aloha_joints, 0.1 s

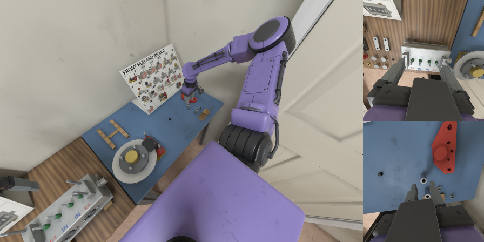R joints 151 55 -6 101 -44 -58 20, 443 -474 90, 0 0 -100, 6 -100 0, 34. L joints 164 -7 -10 115 28 -60 0, 448 286 244, 0 0 -100, 0 -100 0, 94. Torso joints 756. Base. Head -46 56. Camera 100 -51 659, 39 -40 -83, -72 -70 0
[2.860, -0.120, -0.179, 2.000, 0.491, -1.044, 0.004, 1.00, 2.635, 0.954, -0.100, 1.767, -0.764, -1.021, 0.341, 0.36, 0.756, 0.000, 0.000, 0.000, -0.800, 0.982]

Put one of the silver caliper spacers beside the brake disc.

[2.860, -0.120, -0.179, 2.000, 0.491, -1.045, 0.004, 1.00, 2.606, 0.958, -0.089, 1.760, -0.776, -1.001, 0.340, 0.36, 0.756, 0.000, 0.000, -0.001, -0.798, 0.981]
